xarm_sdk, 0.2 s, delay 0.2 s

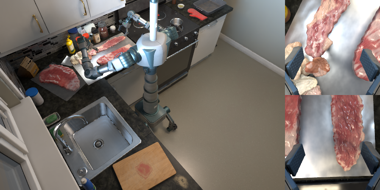R 596 -107 1021, 9 57 -81, 99 -1 10, 96. L 584 242 1024, 29 -49 -83, -92 -38 -10, 96. Base. Camera -891 828 2289, 47 -37 -80, -64 -77 -1
right.set_servo_cartesian([595.9, -106.9, 1021.3, 172.8, -34.8, 93.7])
right.set_gripper_position(850)
left.set_servo_cartesian([583.6, 242.5, 1024.1, -173.3, -33.7, -71.5])
left.set_gripper_position(850)
base.move(0.0, 0.0, 0.0)

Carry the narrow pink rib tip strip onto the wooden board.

right.set_servo_cartesian([638.7, -105.8, 965.4, 176.2, -30.8, 87.4])
left.set_servo_cartesian([640.3, 192.6, 971.6, -176.6, -30.9, -82.0])
base.move(0.0, -0.1, 0.0)
